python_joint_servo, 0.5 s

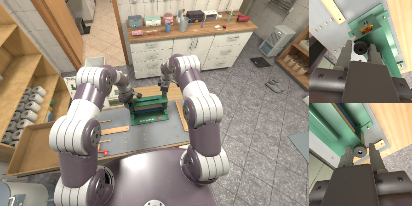R joints 0 49 23 66 0 42 -65, 555 -185 1094, 1 0 -100, 91 -41 1, 37. L joints -15 43 27 73 0 38 64, 506 65 1093, 0 0 -100, 75 -66 0, 37. Torso joints 948. Base. Camera 14 -14 1811, 55 -10 -83, -18 -98 0
right.servo_j([-0.009, 0.851, 0.393, 1.151, -0.003, 0.736, -1.135])
right.gripper.move(0.037)
left.servo_j([-0.269, 0.745, 0.467, 1.276, 0.005, 0.656, 1.121])
left.gripper.move(0.037)
torso.move(0.948)
base.move(0.000, 0.000, 0.000)

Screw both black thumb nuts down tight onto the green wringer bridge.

right.servo_j([-0.011, 0.853, 0.393, 1.149, -0.010, 0.740, -2.220])
left.servo_j([-0.271, 0.740, 0.471, 1.281, -0.002, 0.647, 2.221])
